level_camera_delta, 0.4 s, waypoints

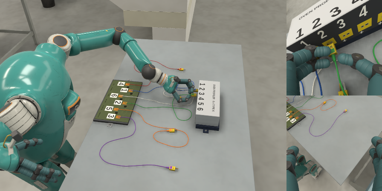R -317 655 536, 64 64 42, 53 3 -85, 126, tips 0 -75 146, 12 74 147, -12 74 147. L 188 883 1079, 85 49 -18, -43 45 -79, 11, tips 0 14 130, 12 -13 131, -12 -14 131. Base. Camera 923, -3 63 78, 100 5 0

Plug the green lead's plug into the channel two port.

L502500500500500500494t500498499i500503499m500504499 B500500500
